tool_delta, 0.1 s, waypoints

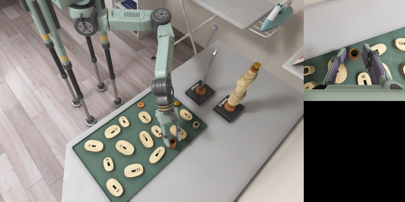R 123 862 379, 24 77 -60, -93 0 -38, 47. Base. Camera 937, 3 83 56, 100 -4 0

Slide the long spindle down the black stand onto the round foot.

R489500512500501500500 B500500500
